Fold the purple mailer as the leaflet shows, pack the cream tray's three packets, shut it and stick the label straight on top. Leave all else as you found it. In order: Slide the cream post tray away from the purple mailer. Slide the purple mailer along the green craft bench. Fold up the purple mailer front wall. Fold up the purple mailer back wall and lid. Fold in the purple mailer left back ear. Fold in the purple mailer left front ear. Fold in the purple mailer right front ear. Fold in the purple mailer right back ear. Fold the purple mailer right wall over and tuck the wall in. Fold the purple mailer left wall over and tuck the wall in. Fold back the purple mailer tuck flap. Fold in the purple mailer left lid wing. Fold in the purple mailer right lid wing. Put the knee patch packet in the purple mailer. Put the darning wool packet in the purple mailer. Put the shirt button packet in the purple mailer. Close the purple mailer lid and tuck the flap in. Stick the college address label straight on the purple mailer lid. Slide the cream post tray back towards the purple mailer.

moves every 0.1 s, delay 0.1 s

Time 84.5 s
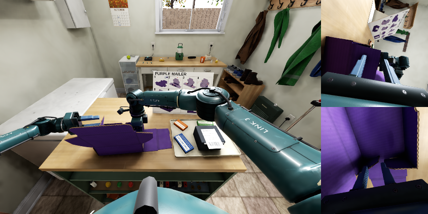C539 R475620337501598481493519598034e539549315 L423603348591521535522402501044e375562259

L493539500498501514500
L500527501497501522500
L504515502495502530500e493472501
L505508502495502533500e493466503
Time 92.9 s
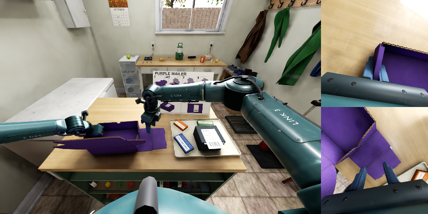C539 R490614344493600498546505588045e560541317 L412631348496589545600499509009e379542271

R520512510497534502500 Le498509496
R514520512497534500500 L498505501
R510524512497534499500
R510525513497534500500
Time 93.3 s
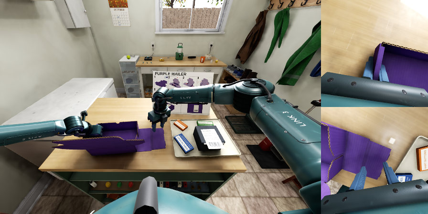C539 R498621348491600499583508555045e567543316 L412631348496589545600500509009e378544269

R511524513497534500500
R510523512497532500500
R505514507498520500500
R502506503
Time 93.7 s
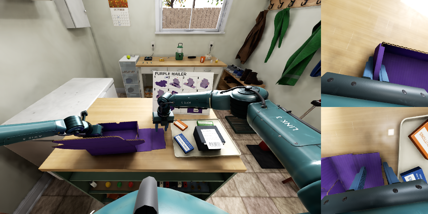C539 R503630353491600499599509511045e567549316 L412631348496589545600500509009e378544269

hold
hold
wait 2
R499500500
R499499499
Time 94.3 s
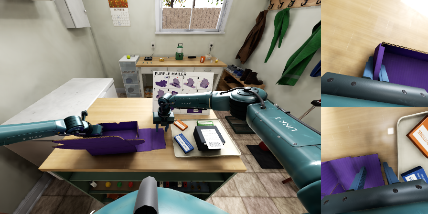C539 R503630354491600499599509509045e567550316 L412631348496589545600500509009e378544269

hold
hold
R500501501
hold
R499504501
